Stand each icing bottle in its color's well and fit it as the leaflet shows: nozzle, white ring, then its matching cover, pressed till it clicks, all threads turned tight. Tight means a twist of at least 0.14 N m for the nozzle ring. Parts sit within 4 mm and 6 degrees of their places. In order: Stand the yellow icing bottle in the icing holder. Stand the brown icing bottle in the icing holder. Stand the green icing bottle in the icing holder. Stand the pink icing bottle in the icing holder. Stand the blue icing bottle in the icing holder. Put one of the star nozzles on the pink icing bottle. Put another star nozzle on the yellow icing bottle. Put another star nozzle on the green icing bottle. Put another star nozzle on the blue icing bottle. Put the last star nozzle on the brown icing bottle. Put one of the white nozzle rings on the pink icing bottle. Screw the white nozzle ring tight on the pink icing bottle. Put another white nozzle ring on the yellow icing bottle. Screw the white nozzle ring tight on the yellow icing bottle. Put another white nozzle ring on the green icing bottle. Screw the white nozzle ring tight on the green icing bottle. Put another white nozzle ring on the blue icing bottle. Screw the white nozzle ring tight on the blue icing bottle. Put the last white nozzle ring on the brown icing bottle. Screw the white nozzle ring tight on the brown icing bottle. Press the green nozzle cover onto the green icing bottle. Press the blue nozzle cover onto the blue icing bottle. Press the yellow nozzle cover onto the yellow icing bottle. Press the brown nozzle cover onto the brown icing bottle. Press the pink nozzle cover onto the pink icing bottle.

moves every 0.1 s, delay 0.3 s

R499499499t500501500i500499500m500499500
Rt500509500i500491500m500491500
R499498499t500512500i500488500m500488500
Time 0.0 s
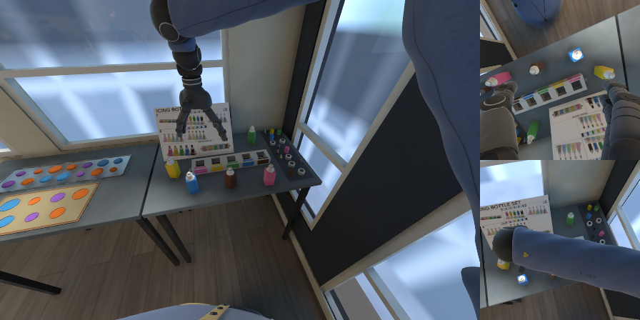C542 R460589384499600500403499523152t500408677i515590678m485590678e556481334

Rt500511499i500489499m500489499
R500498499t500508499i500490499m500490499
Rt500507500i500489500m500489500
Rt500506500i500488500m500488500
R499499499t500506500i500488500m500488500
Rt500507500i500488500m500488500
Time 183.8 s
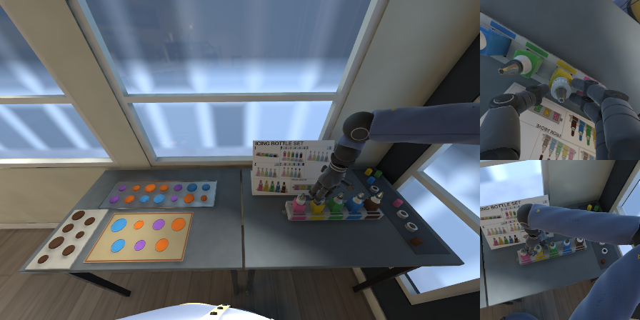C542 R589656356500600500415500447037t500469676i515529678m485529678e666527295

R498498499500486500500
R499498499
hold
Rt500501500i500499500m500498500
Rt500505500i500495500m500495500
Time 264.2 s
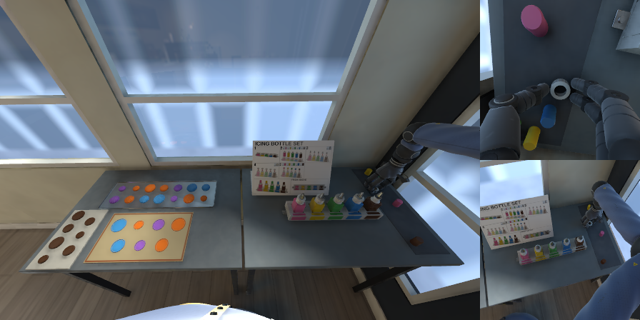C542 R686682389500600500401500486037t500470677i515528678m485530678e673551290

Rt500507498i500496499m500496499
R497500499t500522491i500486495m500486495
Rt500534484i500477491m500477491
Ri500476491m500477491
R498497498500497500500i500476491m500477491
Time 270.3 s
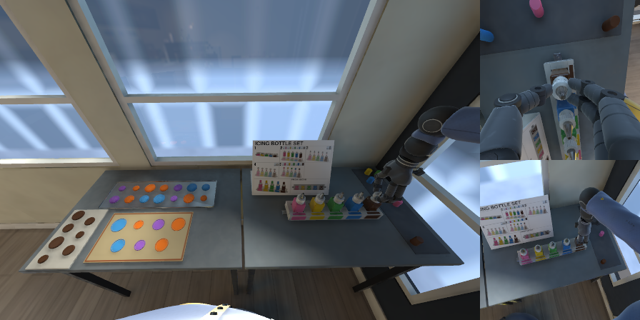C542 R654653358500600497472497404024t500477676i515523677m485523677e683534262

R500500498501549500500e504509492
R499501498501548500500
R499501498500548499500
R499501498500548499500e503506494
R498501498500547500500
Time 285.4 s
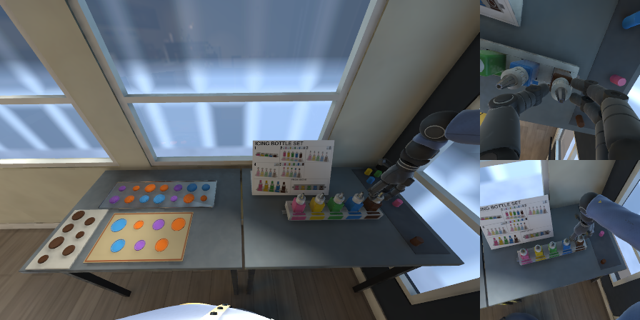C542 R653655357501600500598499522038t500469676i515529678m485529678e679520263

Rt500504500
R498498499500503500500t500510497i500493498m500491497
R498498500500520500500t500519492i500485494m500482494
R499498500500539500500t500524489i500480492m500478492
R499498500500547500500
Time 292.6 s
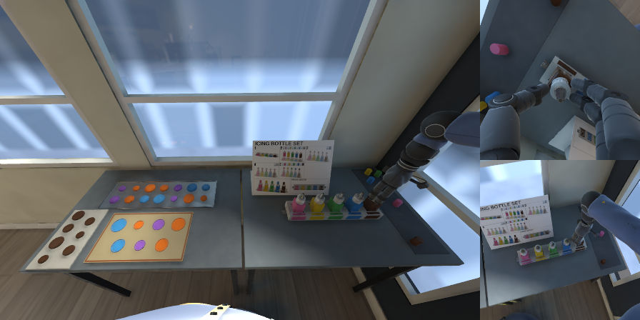C542 R654656357500600500415500447037t500469676i515529678m485529678e683533260

Rt500504500i500496500m500495500
R499499499
hold
R499498499t500504500i500496500m500495500
Rt500499500
R498497499500503500500t500505499i500497499m500496499
R499498499501519500500t500519493i500487496m500486495
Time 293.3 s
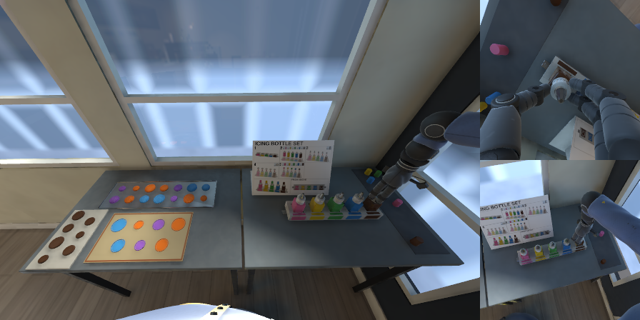C542 R654656357500600500415500447029t500473676i515525677m485525678e683533260

R499498499501537499500t500533485i500477491m500476490e501504499
R499498499500545499500t500536482i500473489m500472488
R498498500500547500500t500535482i500472488m500471487
R499498499500547500500t500534483e502508499
R499498498500547499500m500471488
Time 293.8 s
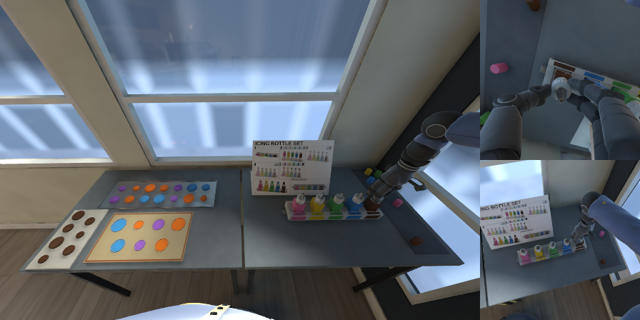C542 R654656357500600500402500482023t500476675i515523677m485522678e684533260

R498498499501547499500
R498498499501546500500e501506499
R499498499500546500500t500533484i500473489m500472488
R498498499500547499500
R498498499500547499500e501506500
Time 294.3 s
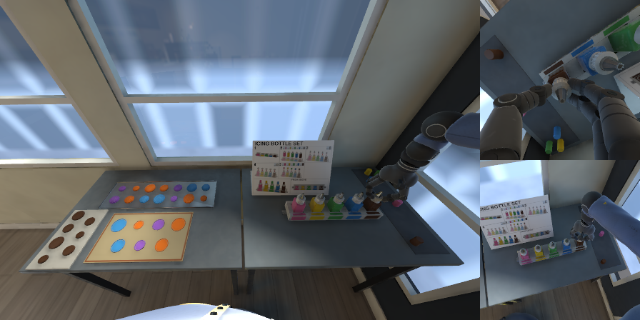C542 R654656357500600500425500566023t500477675i515523677m485522677e685538259

R498498499500537500500
R499498500500518500500
Rt500532484i500476490
Rt500531485i500478491m500472488
Ri500479491
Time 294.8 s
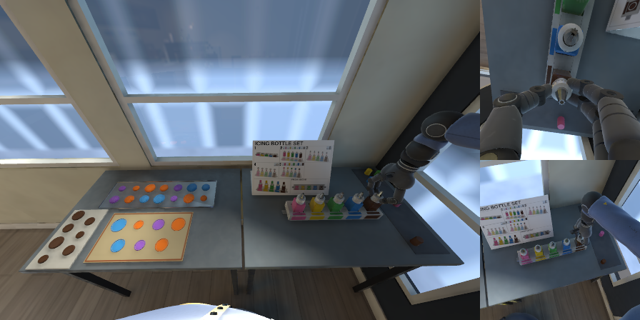C542 R654656356500600500492500600022t500476675i515520677m485523678e685540259

R499498499500509500500t500530486m500473489
R499498499500524500500i500479492
R499498500500526500500
R500498499500514499500i500483493m500471488e500501501
hold
R499499499500501500500t500528487i500489495
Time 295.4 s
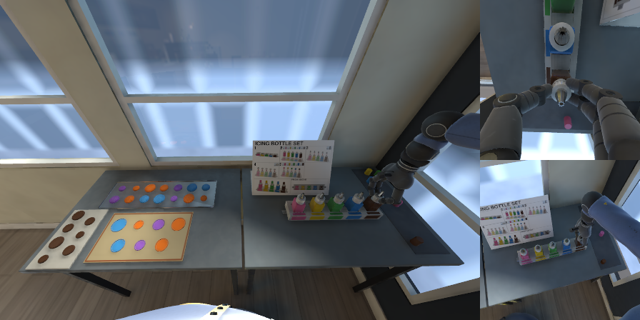C542 R654656356500600500513500599022t500476675i515518676m485524678e686541258

Rt500526488i500491496m500471488
Rt500514495i500495498m500485495
Rt500501500i500499500m500499500
Rt500499500i500501500m500501500
Rt500497500i500502500m500502500
Rt500497500i500504500m500503500
Rt500493500i500513501m500506500
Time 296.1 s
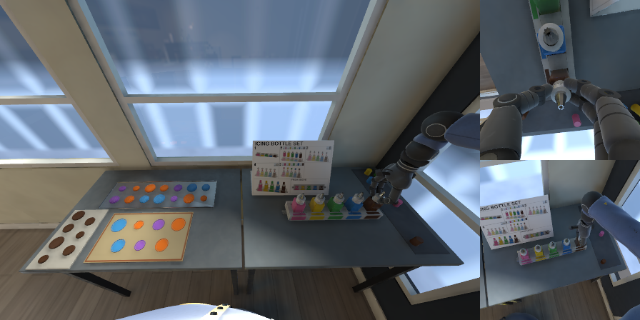C542 R654656356500600500520500598024t500475676i515516676m485527679e685541258

Rt500493501i500516502
Rt500496501i500512502m500503500
Ri500505501
Rt500499500
hold
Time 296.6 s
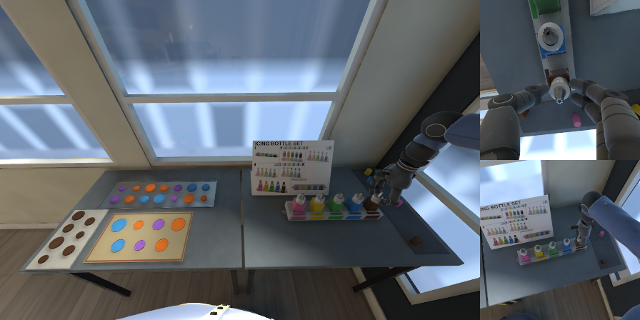C542 R654656356500600500520500598042t500467676i515530678m485533679e685541258

hold
R499486500t500505500i500495500m500494499
R499473500t500505500
R498461499t500505500e499487496
R500457502t500504499i500497499m500496499e498482497
R512471515t500513496i500490497m500489497e493478509
R526491530500500499500t500504499i500497500m500498500e490484522
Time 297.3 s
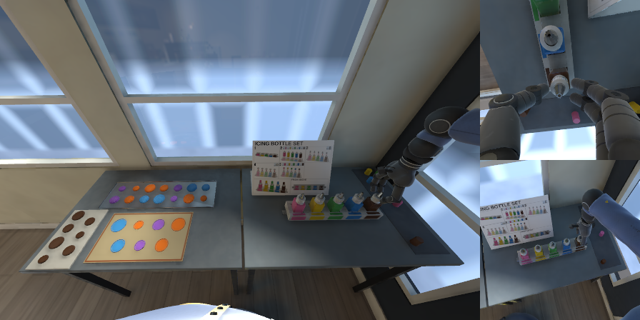C542 R654649356500600500520500598034t500471676i515528678m485528678e685537256

R533506538t500509497i500493498m500493498e490495527
R534513538501500499500t500493503i500505502m500505502e490504530
R534515537t500493502e489507531
R533515537e487508534
R532516537502500498500e486511535
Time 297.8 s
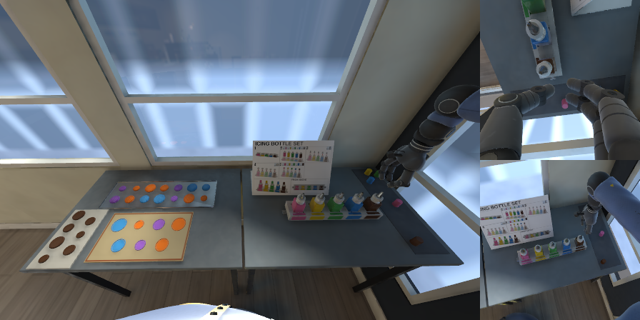C542 R664641368500600500520500598020t500479674i515521677m485522677e682530264

R532517537e484514538
R532519537e483521538
R532520537502500498500
R532522536
R531521535502500498500
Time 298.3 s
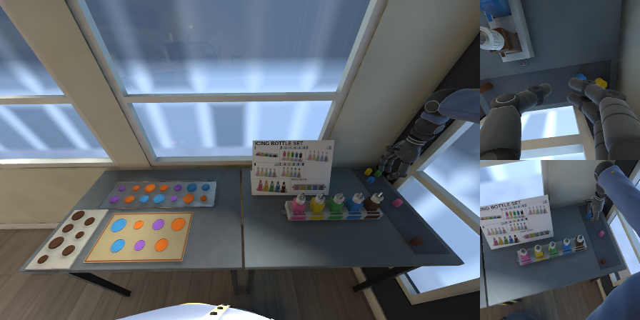C542 R685651390501600501520499598031t500472676i515526678m485526678e672536287

R528522532
R525522528502500498500
R519520522
R513518515
R507512508
